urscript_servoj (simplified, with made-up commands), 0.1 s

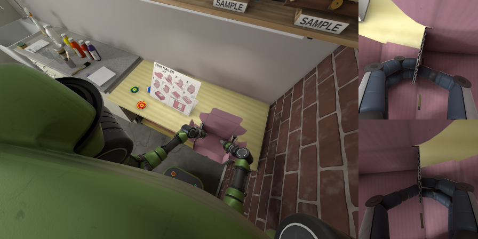R joints 3 -12 95 45 -62 59, 491 -175 25, 54 -4 -84, 0 -100 5, 0, tips 0 -5 125, 12 11 129, -12 9 131. L joints -22 -9 92 35 -46 83, 489 47 25, 54 5 -84, 1 -100 -5, 0, tips 0 5 125, 12 -8 128, -12 -9 132. Torso joints 780. Base. Camera 84 27 917, 42 21 -88, 45 -90 0
right: servoj([0.0491, -0.2139, 1.6534, 0.7909, -1.0829, 1.0345])
right: rq_move(255)
right: set_thumb([0.000, -0.005, 0.125])
right: set_index([0.012, 0.011, 0.129])
right: set_middle([-0.012, 0.009, 0.131])
left: servoj([-0.3758, -0.1632, 1.6064, 0.6024, -0.8032, 1.4532])
left: rq_move(255)
left: set_thumb([0.000, 0.005, 0.125])
left: set_index([0.012, -0.008, 0.128])
left: set_middle([-0.012, -0.009, 0.132])
set_torso([0.780])
set_base([0.000, 0.000, 0.0000])

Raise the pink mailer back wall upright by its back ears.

right: servoj([-0.0640, -0.1934, 1.6249, 0.7634, -1.0091, 1.1295])
right: set_thumb([0.000, 0.004, 0.119])
right: set_index([0.012, -0.001, 0.124])
right: set_middle([-0.012, -0.002, 0.124])
left: servoj([-0.2611, -0.1701, 1.6020, 0.6746, -0.8772, 1.3212])
left: set_thumb([0.000, -0.005, 0.120])
left: set_index([0.012, 0.002, 0.125])
left: set_middle([-0.012, 0.005, 0.123])
set_base([0.000, 0.000, 0.0005])
